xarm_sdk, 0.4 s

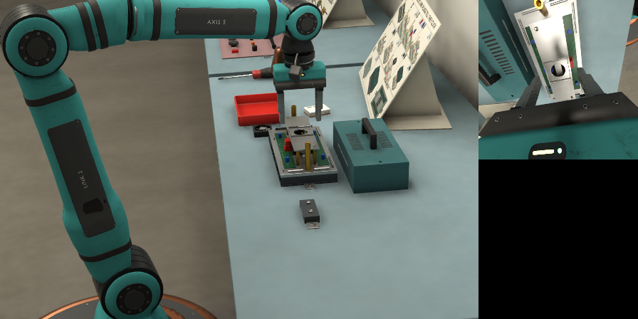R 496 -33 111, 0 0 -100, -93 36 0, 71. Base. Camera -268 -1447 782, 36 83 -43, 91 -42 -5
arm.set_servo_cartesian([495.8, -33.2, 110.7, 179.9, -0.1, -110.8])
arm.set_gripper_position(546)
base.move(0.0, 0.0, 0.0)

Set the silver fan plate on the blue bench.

arm.set_servo_cartesian([495.8, -32.8, 91.9, 180.0, -0.2, -110.8])
